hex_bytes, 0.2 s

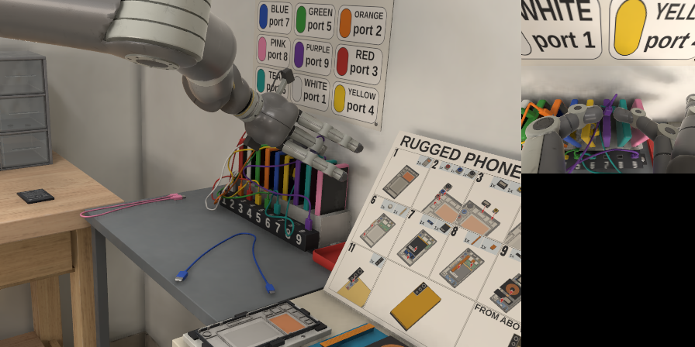R 115 289 1166, 70 52 49, 56 3 -83, 16, tips 0 -21 158, 30 125 157, 0 18 160, -30 125 156. Base. Camera 473, 1 29 96, 100 -4 0

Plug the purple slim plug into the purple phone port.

8008008007F38117E9E5F800800800800800800800800800800800800800800800
